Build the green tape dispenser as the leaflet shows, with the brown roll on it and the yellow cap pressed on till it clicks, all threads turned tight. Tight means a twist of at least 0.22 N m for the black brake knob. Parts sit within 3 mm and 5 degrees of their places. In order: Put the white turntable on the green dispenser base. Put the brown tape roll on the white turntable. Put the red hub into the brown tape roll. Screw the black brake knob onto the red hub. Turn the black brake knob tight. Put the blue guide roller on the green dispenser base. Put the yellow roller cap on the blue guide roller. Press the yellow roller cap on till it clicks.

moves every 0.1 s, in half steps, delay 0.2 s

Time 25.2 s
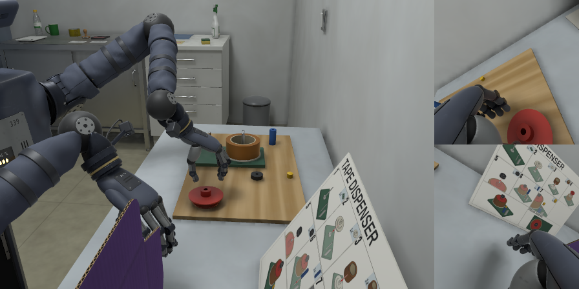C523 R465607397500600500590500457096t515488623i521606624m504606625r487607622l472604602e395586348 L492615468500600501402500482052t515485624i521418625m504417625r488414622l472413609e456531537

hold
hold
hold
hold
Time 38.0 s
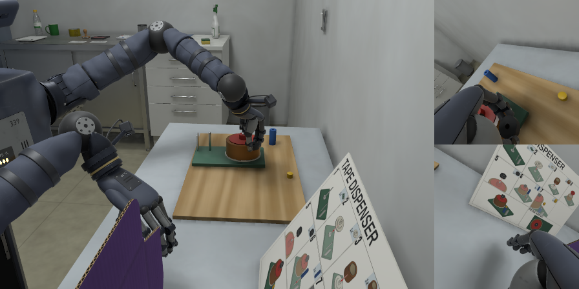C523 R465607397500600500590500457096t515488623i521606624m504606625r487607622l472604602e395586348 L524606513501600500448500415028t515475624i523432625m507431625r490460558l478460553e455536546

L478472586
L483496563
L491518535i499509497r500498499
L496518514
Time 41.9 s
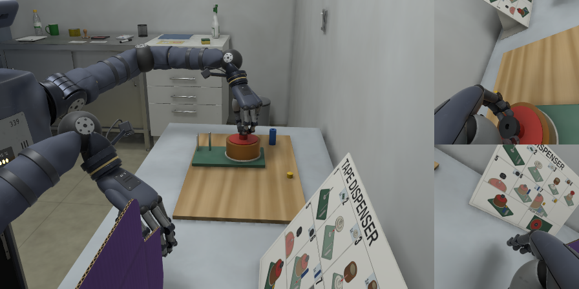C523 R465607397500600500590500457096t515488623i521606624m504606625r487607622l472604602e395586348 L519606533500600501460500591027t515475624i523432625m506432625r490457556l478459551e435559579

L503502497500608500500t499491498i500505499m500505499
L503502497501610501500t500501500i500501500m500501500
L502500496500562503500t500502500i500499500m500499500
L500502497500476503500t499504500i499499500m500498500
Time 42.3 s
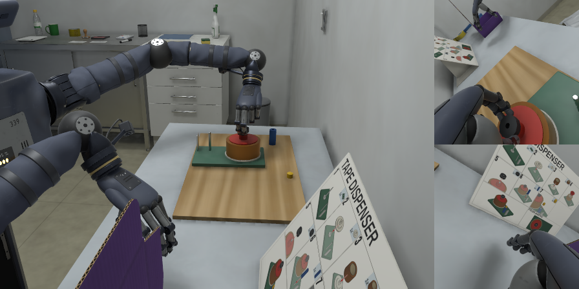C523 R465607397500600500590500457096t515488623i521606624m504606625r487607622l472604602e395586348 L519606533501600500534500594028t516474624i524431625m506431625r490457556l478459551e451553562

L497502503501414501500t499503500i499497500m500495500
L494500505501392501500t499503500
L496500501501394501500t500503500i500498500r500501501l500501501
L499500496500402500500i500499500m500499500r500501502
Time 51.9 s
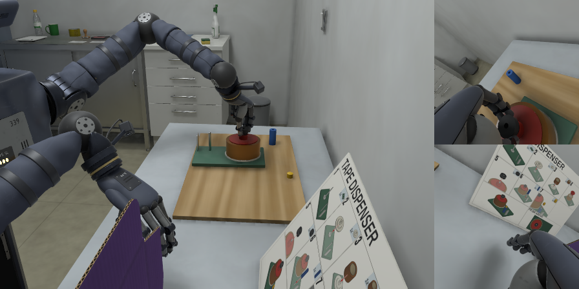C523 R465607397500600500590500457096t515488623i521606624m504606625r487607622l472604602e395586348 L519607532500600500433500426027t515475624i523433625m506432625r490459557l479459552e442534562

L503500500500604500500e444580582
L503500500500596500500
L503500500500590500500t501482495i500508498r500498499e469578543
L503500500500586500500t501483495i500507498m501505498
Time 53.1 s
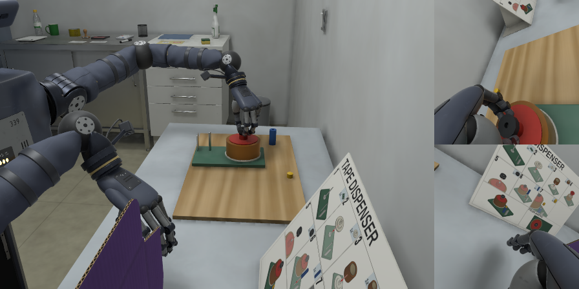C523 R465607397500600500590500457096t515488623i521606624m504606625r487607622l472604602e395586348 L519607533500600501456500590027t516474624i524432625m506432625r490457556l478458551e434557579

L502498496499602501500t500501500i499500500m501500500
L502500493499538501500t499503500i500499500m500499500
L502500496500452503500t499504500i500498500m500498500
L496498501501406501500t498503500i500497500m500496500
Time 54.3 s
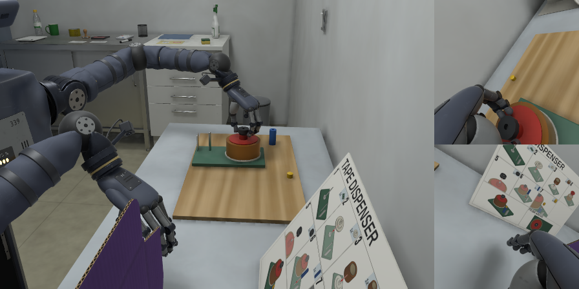C523 R465607397500600500590500457096t515488623i521606624m504606625r487607622l472604602e395586348 L519607532500600500410500544039t515480624i524427625m506426625r490459561l478460555e429557582

L499500499500420500500l500500502e517472483
L500500500500416500500i499499500r500499502e530484476
L503500503500406500500e543456454
L503500500500396500500
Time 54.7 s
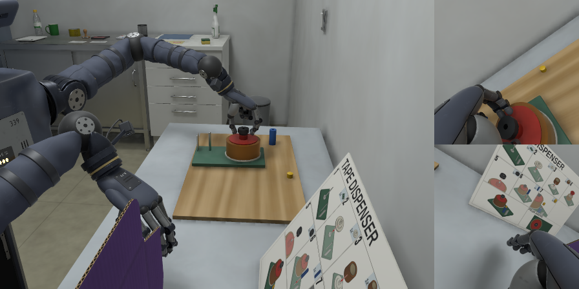C523 R465607397500600500590500457096t515488623i521606624m504606625r487607622l472604602e395586348 L519607532500600500400500494039t515480624i524426625m506426625r490461564l478460558e430550580

L500496497501390499500l501501501
L499498496500388500500
L501500499500388500500
L501500501500388500500
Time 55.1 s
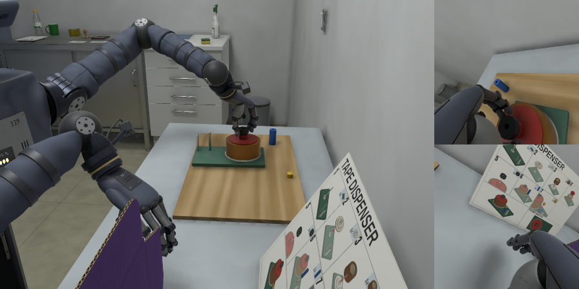C523 R465607397500600500590500457096t515488623i521606624m504606625r487607622l472604602e395586348 L519607532500600500433500426039t516480624i523426625m506426625r490460566l479461559e440537566

L500500500500388500500
L499498499500388500500
L500498500499388501500
L500500500499390501500t499495500i500505500m500505500
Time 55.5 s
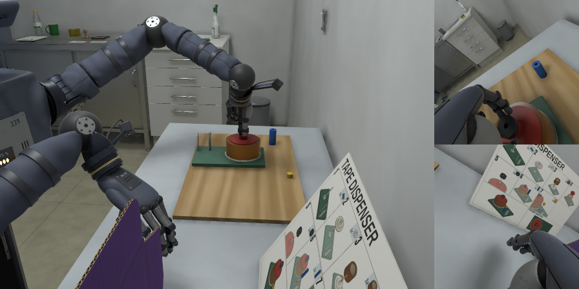C523 R465607397500600500590500457096t515488623i521606624m504606625r487607622l472604602e395586348 L519607532500600500511500401039t516480624i523426625m506426625r490460566l479461560e453533546

L500502500500390500500
L501500501500400500500i500505500
L500498500500440500500t500496500i500499500m500499500
L500498500t501500500i500501500m500501500
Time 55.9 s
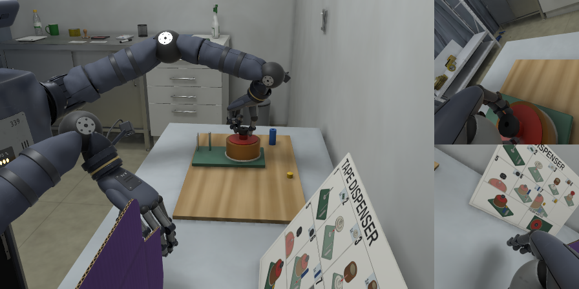C523 R465607397500600500590500457096t515488623i521606624m504606625r487607622l472604602e395586348 L519607532500600500585500447031t515476624i523429626m506429625r490460566l479461560e465545531

Lt501493499i500505499m500504499r500500499l500500499
Lt502486496i499509498m500508497r500500497l500500497
Lt502482495i499510498m499509497l501500497
Lr500500497
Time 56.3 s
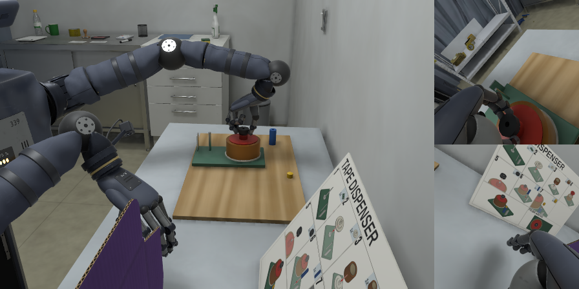C523 R465607397500600500590500457096t515488623i521606624m504606625r487607622l472604602e395586348 L519607532500600500589500455028t515474624i524430625m506431625r490460565l479461559e465547530

L500498503t502482495i499511497m500509497r500500497l501499497
hold
Lm500509498r500500497
Li499510498r500500497l500500498
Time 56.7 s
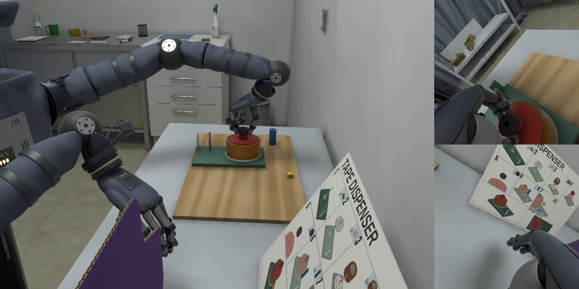C523 R465607397500600500590500457096t515488623i521606624m504606625r487607622l472604602e395586348 L519607532500600500589500455027t515473624i524431625m506432624r490460561l479461555e465547530

hold
Lm500508497r500499498l500500498
L501500501500528500500
L501500504500572500500
L501500504499602499500r499499499l500499499
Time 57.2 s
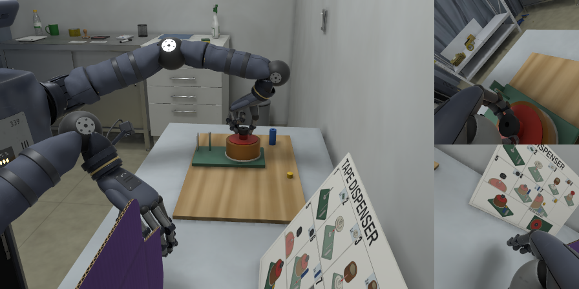C523 R465607397500600500590500457096t515488623i521606624m504606625r487607622l472604602e395586348 L519607532500600500589500455026t515473624i524431625m506432625r491460558l479460553e465547531

L501500504499612499500e457440546
L503500503500614500500
L503500503501614499500r500499499l500499499
L503500503501614499500
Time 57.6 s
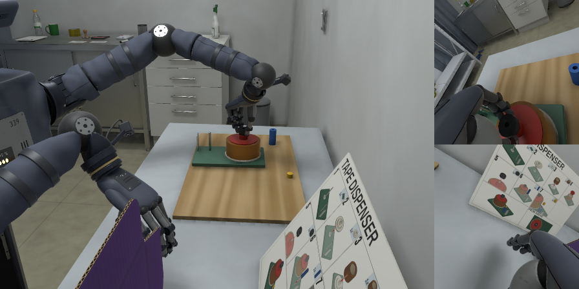C523 R465607397500600500590500457096t515488623i521606624m504606625r487607622l472604602e395586348 L519607532500600499543500410026t514474624i524432625m506432625r490459557l479459552e459536537

L504500502499614499500
L504500502499614499500
L504500502500614500500
L504500502500612500500t504482495i499508498m500506498r500499500
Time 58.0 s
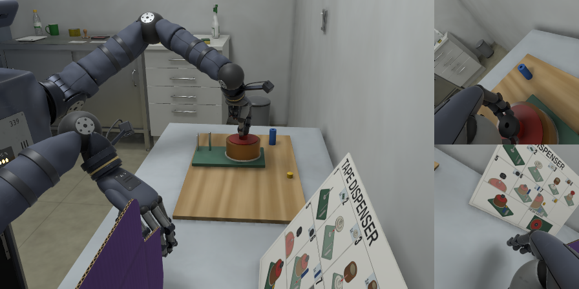C523 R465607397500600500590500457096t515488623i521606624m504606625r487607622l472604602e395586348 L519607533500600500462500407026t514474624i524432625m506433625r490458556l478458551e448531553

L503500500499610499500
L504500499499604499500e447578573
L503500497500596497500t501481495m500505499
L503500497500590497500
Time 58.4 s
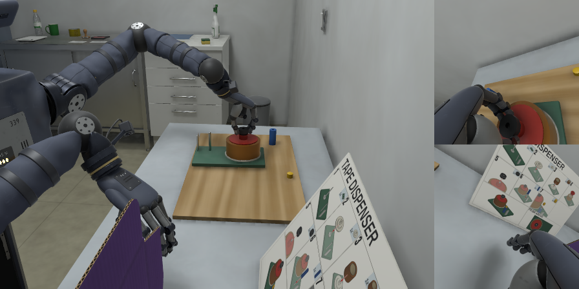C523 R465607397500600500590500457096t515488623i521606624m504606625r487607622l472604602e395586348 L519607533499600500406499465027t516475624i524432625m506434624r490457556l478458551e434544575

L502500496499586499500
L502500496499584499500t500482495i499508498m500504498
L501500499499584501500t500483495i499507498
L501500499499584501500t500484496
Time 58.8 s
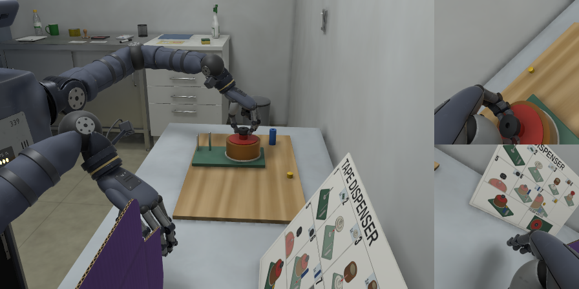C523 R465607397500600500590500457096t515488623i521606624m504606625r487607622l472604602e395586348 L519607533500600500405500531027t516475624i524432625m506434625r490457556l478458551e428560583

L500500497500584500500t500483495i499508498
L500500500500586500500t501481494i499509497m500506498
L501500499500592500500t501479494i499510497m500507498
L500500497500598500500t500487497i499507499m500505499
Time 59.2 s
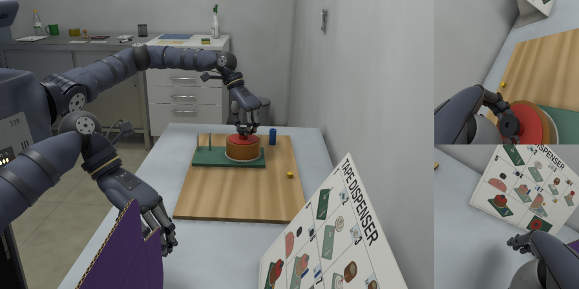C523 R465607397500600500590500457096t515488623i521606624m504606625r487607622l472604602e395586348 L519607533500600501447499585027t516474624i524432625m506433625r490457556l478458551e436555577

L500500497499606501500t500498500i500502500m500502500
L500500497499584501500t500502500i500499500m500499500
L500500497500502500500t500503500i500499500m500498500
L497500503501426499500t499503500i500497500m500496500
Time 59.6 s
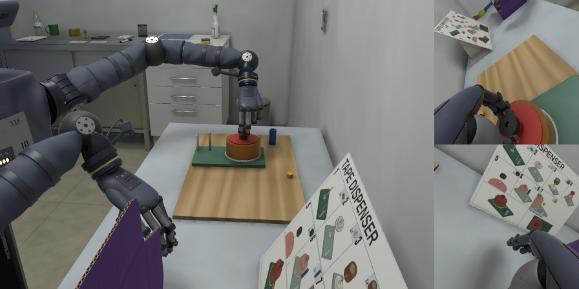C523 R465607397500600500590500457096t515488623i521606624m504606625r487607622l472604602e395586348 L520607533500600500517500599028t516475624i524430626m506432625r490457556l478458551e452552561

L494498505500400500500t499504500i500496500m500495500
L496498501499400499500t500503500
L502500496499406499500e434532558
L503500495499414499500
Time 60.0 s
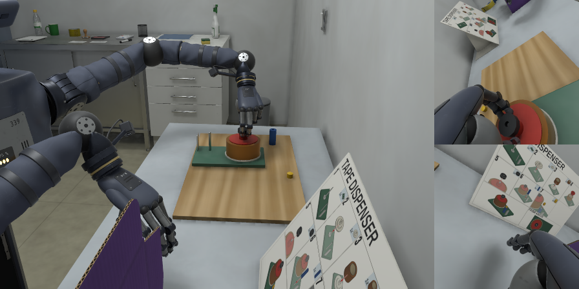C523 R465606397500600500590500457096t515488623i521606624m504606625r487607622l472604602e395586348 L519607534499600501479499598035t515478624i524427626m506428625r490457556l478458551e442553572

L500500497499418499500r500501502l500501504
L500500497499418499500t500501500m500499500r500502506l500501503e474500515
L500498497500418500500r500501504l501502506
L500496500500420500500r500501503l500500503
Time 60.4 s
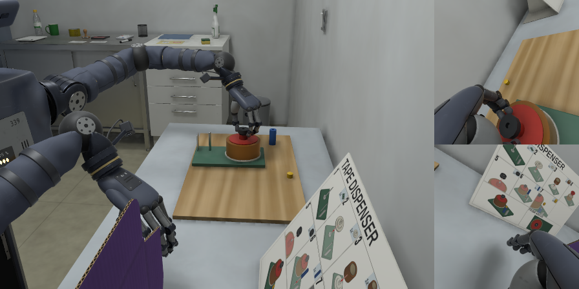C523 R465607397500600500590500457096t515488623i521606624m504606625r487607622l472604602e395586348 L519608533500600500423500564038t515480624i524426625m506427625r490457557l478459551e430560582

L499498499500420500500r500500502l500500503e507438478
L499500499500420500500l500500502e524472476
L500502500500412500500r500500502e537484470
L501500501500398500500r500500502e552458447
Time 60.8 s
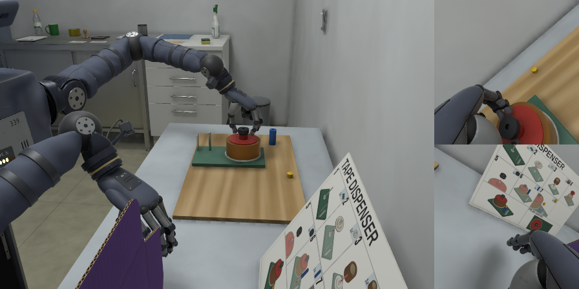C523 R465607397500600500590500457096t515488623i521606624m504606625r487607622l472604602e395586348 L519607533500600500401500510039t515481624i524426625m506426625r490459561l478460556e429548580

L503498500500390500500r500500502l500500501
L500498497500388500500r500500502
L500498497500386500500
L501500499500386500500r500501501
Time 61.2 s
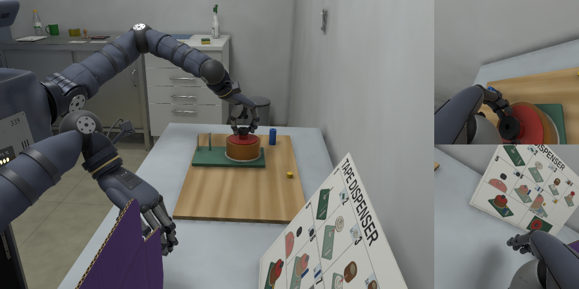C523 R465607397500600500590500457096t515488623i521606624m504606625r487607622l472604602e395586348 L519607533500600500425500433039t515481624i524426625m506426625r490459564l478460558e442536564

L500500500500388500500l501501501
L500500500500390500500r500500501
L500498500500388500500
L500500500500388500500i500501500e546532428
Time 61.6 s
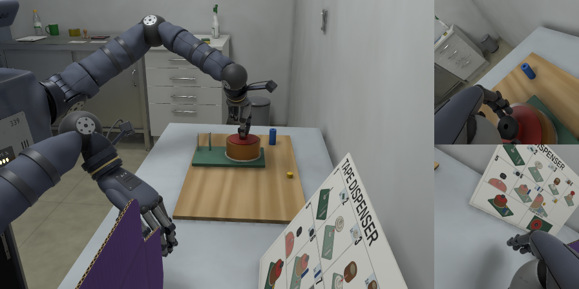C523 R465607397500600500590500457096t515488623i521606624m504606625r487607622l472604602e395586348 L519608533500600500490500401039t515481624i524426625m506426625r490460566l478460559e452533548

L500500500499390501500t500495500i500505500m500505500
L500498500499390501500
L500500500500418500500i500505500
L501500501500464500500t500496500i500504500m500504500
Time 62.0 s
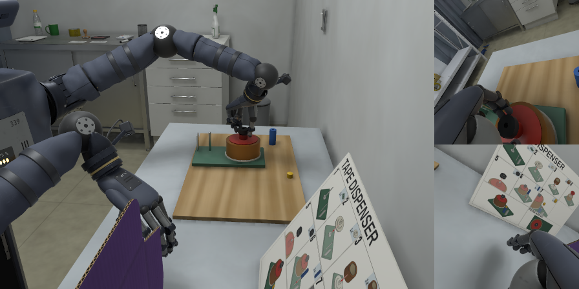C523 R465607397500600500590500457096t515488623i521606624m504606625r487607622l472604602e395586348 L519607532500600500574500433035t515479624i524429625m506428625r490460566l479461560e464543531

L500498500i499500500m501500500
Lt500496499i499503499m500503499r500500499
Lt500489497i499506498m500506498r500500497l500500498
L500500500500528500500t501482495i499511497m499510496l501500497
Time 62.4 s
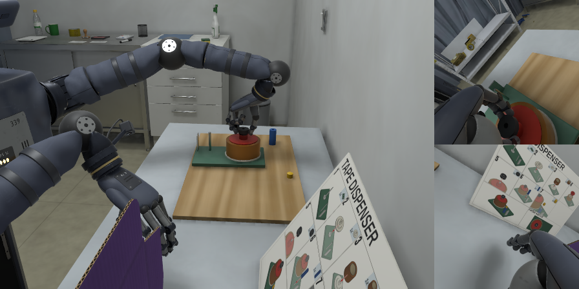C523 R465607397500600500590500457096t515488623i521606624m504606625r487607622l472604602e395586348 L519607533500600500589500455030t516475624i524431626m507430626r490460566l479461560e466546530

L500498500500572500500r500500497
L500498500500602500500i499511498m500510497r500500497l501499497
L500498500499612499500t501483495
L499498501499612499500t500483495r500500497l500500498
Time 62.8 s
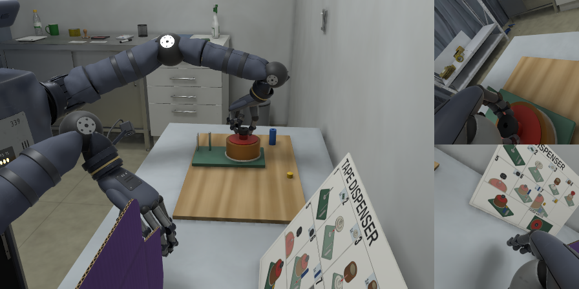C523 R465607397500600500590500457096t515488623i521606624m504606625r487607622l472604602e395586348 L520608533499600500575500434026t516473624i524432625m506431625r490460563l479461557e463542532

L500498500501612499500i498509498r500500497l500500498
L500498500501610499500
L500498500500610500500r500499497l500499498
L500500503500610500500
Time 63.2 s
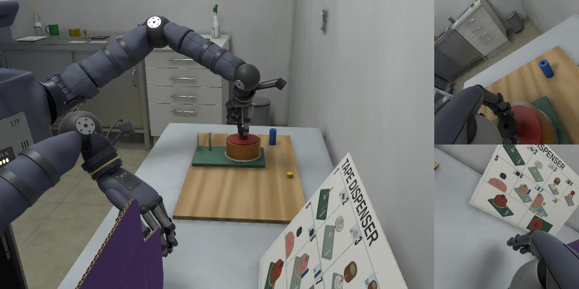C523 R465607397500600500590500457096t515488623i521606624m504606625r487607622l472604602e395586348 L520608533500600500491500400026t516474624i524434625m506432625r491460559l479460554e451531548

L500500503500612500500
L500500503500610500500i499507498m500507498r499499499l500499498
L500500503500606500500t500483496r499499499
L500500503500600500500e449576572
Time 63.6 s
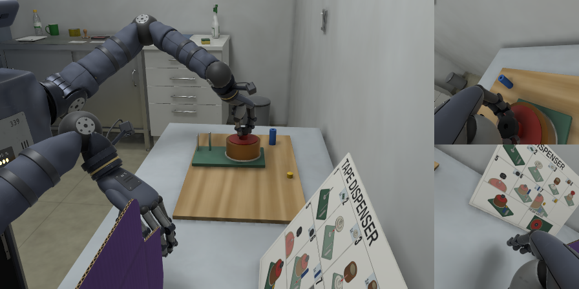C523 R465607397500600500590500457096t515488623i521606624m504606625r487607622l472604602e395586348 L519608532500600500420500440026t516474624i524434625m506432625r491459557l479460552e437539570

L503500503500594500500i499507498r500499499
L503500503500588500500t499484496m500506498
L503500503500584500500t499485496i499506498r500499499
L503500503499582501500t499486496i499505498m500505498
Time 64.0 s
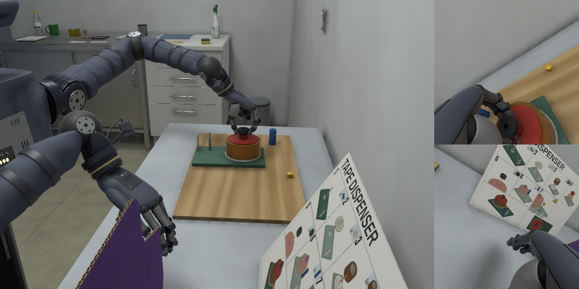C523 R465607397500600500590500457096t515488623i521606624m504606625r487607622l472604602e395586348 L519608532500600501400500509026t516475624i524434625m506432625r490458556l478459551e429556582

L501500504499582501500
L502500506499582501500t499484496
L502500506499582501500t499481495i499507499m500507498
L503500503499584501500i499508498m500508497
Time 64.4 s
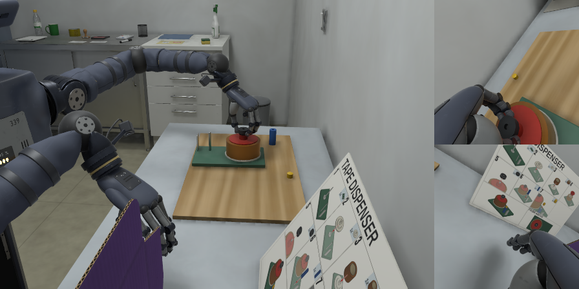C523 R465607397500600500590500457096t515488623i521606624m504606625r487607622l472604602e395586348 L519608532500600501419500559027t516475624i524434625m506432625r490457556l478459551e430561583

L504500502499590501500i499509498
L504500502499598501500t498488497i499506498m500506498
L504500502499606501500t499498500i499502500m500502500
L503500497499582501500t500502500i500499500m500499500
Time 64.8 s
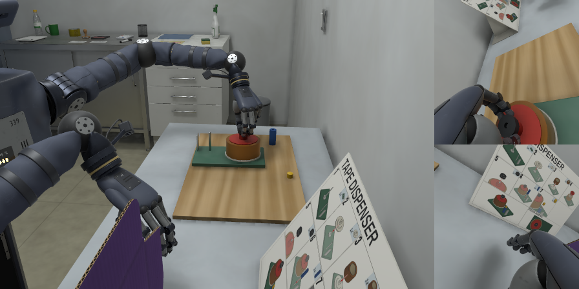C523 R465607397500600500590500457096t515488623i521606624m504606625r487607622l472604602e395586348 L519608533500600501480499598026t517473624i524432625m506431625r490457556l478459551e443552571

L503500497499502501500t500504500i500499500m500499500
L501500501500428503500t499504500i500497500m500496500
L497498503499400501500t498504500i499496500m500495500r500500501l500500501
L497498500500400500500i499496500r500501504l500501503
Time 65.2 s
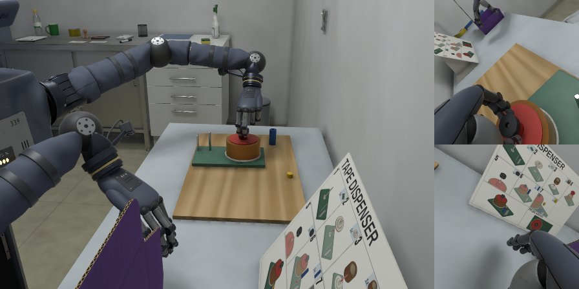C523 R465607397500600500590500457096t515488623i521606624m504606625r487607622l472604602e395586348 L520608533501600501516499599031t519476624i524430626m506431625r490457556l478459551e450551564

L500500497499406501500t498502500e439530554
L502500496499412499500t498501500i500499500r500502507l501502506
L500498497499416499500r500500504l500501504
L500496497499420499500r500500504e475496514
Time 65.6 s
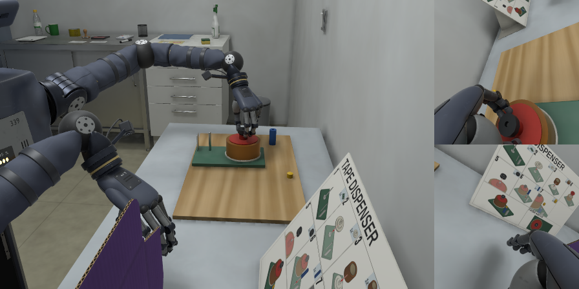C523 R465607397500600500590500457096t515488623i521606624m504606625r487607622l472604602e395586348 L519608533499600501446499584039t517480624i524425626m506426625r490458559l478459553e434556579

L501496499500420500500r500500502l500500502
L500496500500418500500r500501503e494426484
L499500499500420500500r500500502l501500502e508454482
L500500500500420500500r500501501e521482481
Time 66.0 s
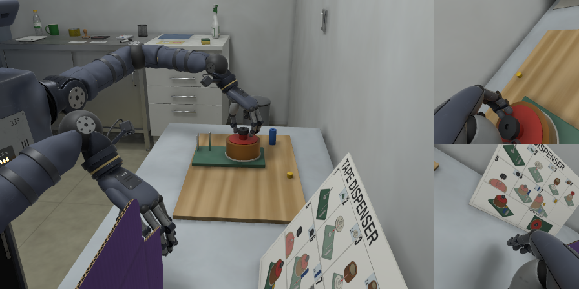C523 R465607397500600500590500457096t515488623i521606624m504606625r487607622l472604602e395586348 L520608533500600500405500532040t515480624i524425626m506426625r490459564l478461558e428551581

L503500503500412500500e536480471
L503500503500400500500
L501498499500394500500
L499496496500390500500
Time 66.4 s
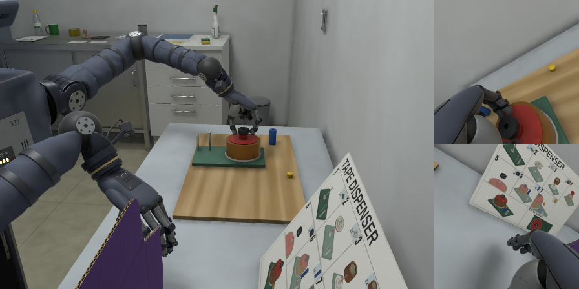C523 R465607397500600500590500457096t515488623i521606624m504606625r487607622l472604602e395586348 L519608533500600500405499469040t515480624i524425626m506426625r490460566l479461559e435544574

L500498497500388500500
L501500501500388500500
L501500501500388500500
L500498500500388500500
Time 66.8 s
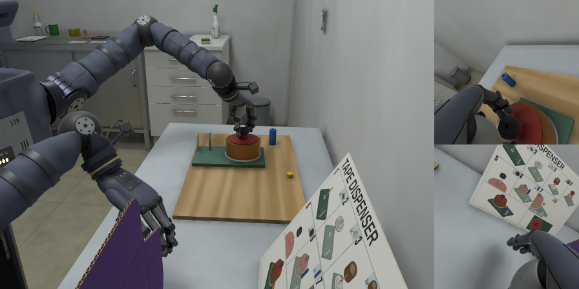C523 R465607397500600500590500457096t515488623i521606624m504606625r487607622l472604602e395586348 L519607533500600500448500414040t515481624i524425626m506426625r490460566l479461559e445534559

L499500499500388500500
L499500499499388501500
L500500500499390501500t500495500i500506500m500505500
L501500501500390500500
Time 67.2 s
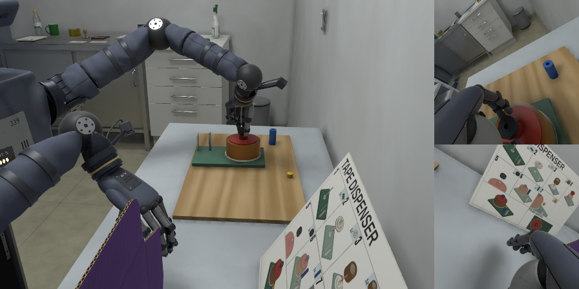C523 R465607397500600500590500457096t515488623i521606624m504606625r487607622l472604602e395586348 L519608533501600500529500404040t515481624i524425626m506426625r490460566l479461559e457535540

L501500501500414500500t500495500i500506500m500505500
L500498500500458500500t500496500i500502500m500501500
Lt500496499i500503499m500503499
Lt501489497i499507498m500506498r500499498l500500498
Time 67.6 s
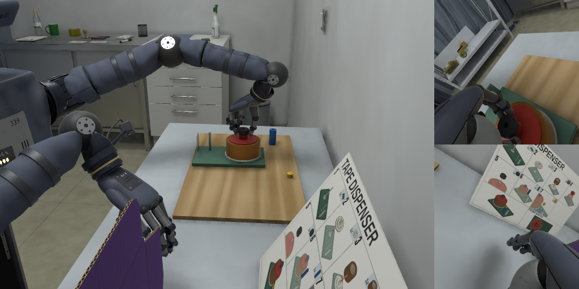C523 R465607397500600500590500457096t515488623i521606624m504606625r487607622l472604602e395586348 L520608533500600500587500451031t515476624i524430626m506429626r490460566l479461559e465546531

Lt502482495i499510497m499509497r500500497
L501500501500526500500t502481495i498510497m499509497l501500497
L501498501500570500500t502481495i498511497m500509497r500500497
L499498501499600499500m500509497r500500497l501499498
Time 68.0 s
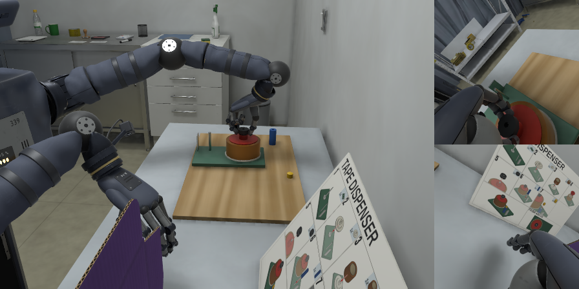C523 R465607397500600500590500457096t515488623i521606624m504606625r487607622l472604602e395586348 L519608533500600500588500453027t515474624i524432625m506431625r490460564l479461557e466547531

L500498503499610499500i499512497l500500498
L501498501500612500500r500500497l500500498e454450551
L501498501501612499500
L501498501501610499500r500499497l500499498
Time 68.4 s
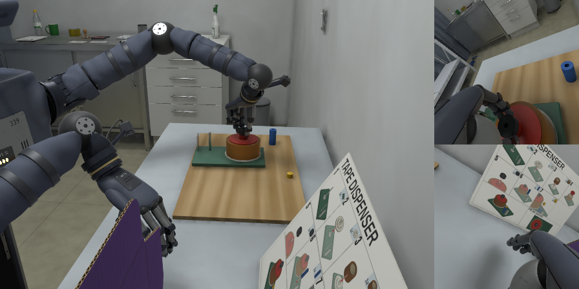C523 R465607397500600500590500457096t515488623i521606624m504606625r487607622l472604602e395586348 L519608533500600499535499406027t515474624i523432625m506432625r490460561l479460555e459537538

L501498501500610500500
L503498503500612500500
L503498503500612500500i499510498r499499498l500499498
L501498501500610500500
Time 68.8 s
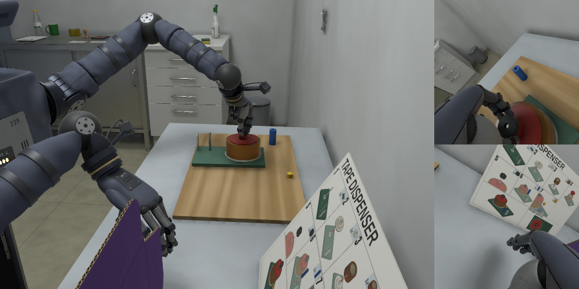C523 R465607397500600500590500457096t515488623i521606624m504606625r487607622l472604602e395586348 L519608533499600500444499417027t515475624i524433625m506433625r491459558l479459553e445533558

L501500501499606499500i499509498m500506498e438574592
L501500501499602499500t501482495r500498499e446572572
L503500500499592499500t500483495m500505498
L503500500500584500500t500484496i499508498
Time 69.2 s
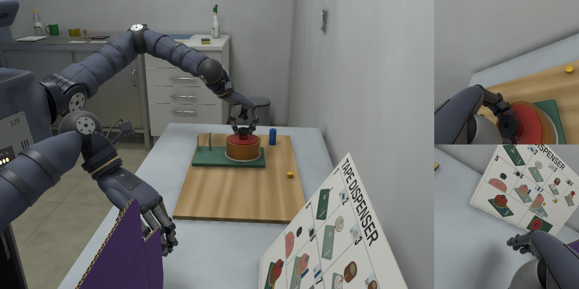C523 R465607397500600500590500457096t515488623i521606624m504606625r487607622l472604602e395586348 L519608533499600500402499482027t516475624i524433626m506433625r490458556l478459551e432546577

L503500500500582500500
L501500501500582500500
L501500501500584500500t500487497i499505499m500503499
L501500501500584500500t500496499i500502500m500501500
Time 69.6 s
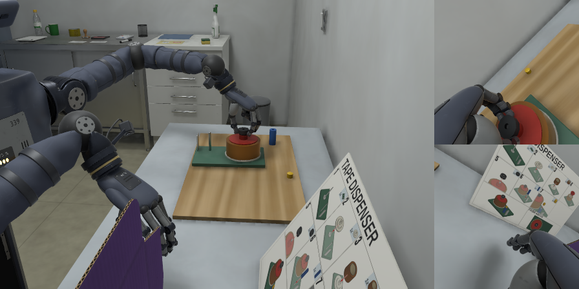C523 R465607397500600500590500457096t515488623i521606624m504606625r487607622l472604602e395586348 L519608533500600500410500543027t515476624i524433625m506433625r490457556l478459551e429561583

L501500501499582501500t500501500i500499500m500499500
L501500501499556501500t499502500i500498500m500498500
L500500500499494501500t499503500i500497500m500496500
L499500501501442501500t499504500i500496500m500495500
